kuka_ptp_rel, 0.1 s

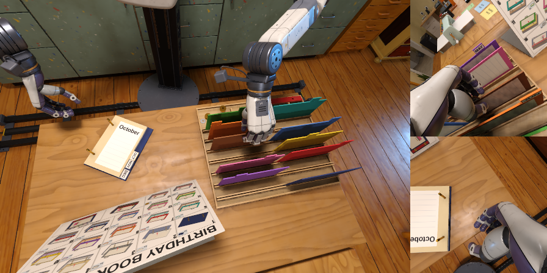R joints 59 49 -62 109 65 -83 104, 529 -153 102, -16 59 -79, 67 -52 -53, 31, tips 15 24 124, 21 70 125, 4 70 125, -13 71 121, -27 73 109. L joints 78 75 -82 108 55 -65 58, 560 407 140, 0 0 -100, -95 -30 0, 16, tips 15 -32 124, 21 -63 125, 4 -63 125, -12 -63 122, -28 -64 109. Torso joints 652. Base. Camera 815 269 656, -40 3 -92, -11 99 8

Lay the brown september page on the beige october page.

R: GRIP(30.8)
L: PTP_REL {A1 -0.22, A2 -0.15, A3 -0.08, A4 -0.22, A5 -0.20, A6 0.25, A7 0.09}
L: GRIP(8.9)
L: SET_thumb({thumb_x 0.2, thumb_y -7.2, thumb_z -2.3})
L: SET_index({index_x 0.0, index_y 3.2, index_z -1.2})
L: SET_middle({middle_x 0.0, middle_y 1.2, middle_z -0.3})
